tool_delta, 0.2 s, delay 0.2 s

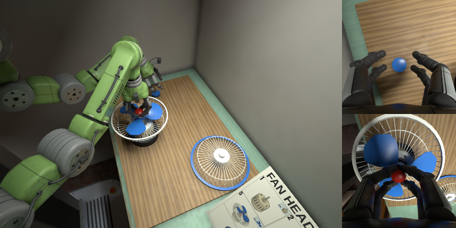R -130 548 475, 0 100 0, 96 0 27, 4, tips 19 -11 146, 18 9 145, -18 9 145, -18 -10 145. L -76 641 749, 44 90 4, 8 0 -100, 57, tips 19 37 147, 18 -37 147, -18 -37 147, -18 37 146. Base. Camera 1505, -1 76 64, 100 1 0

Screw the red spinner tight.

R500499500500500505502t499496500i500505500m500504500r500497500 L500500500t500500500i500500500m500500500r500500500 B500500500
